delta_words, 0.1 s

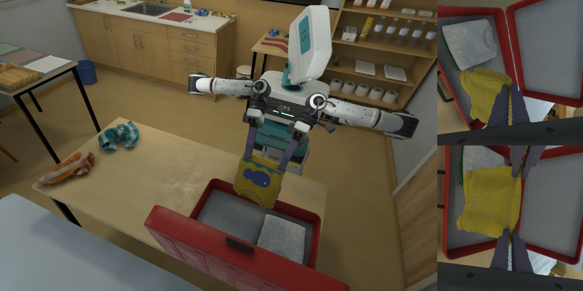R 128 636 624, -19 70 -69, -31 -71 -63, 7. L 244 635 566, -43 70 -57, -32 -71 -63, 7. Base. Camera 968, 2 69 73, 100 -3 0

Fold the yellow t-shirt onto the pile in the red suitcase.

R right 2 near 5 tipaway 0 close 2 L right 3 near 5 close 1
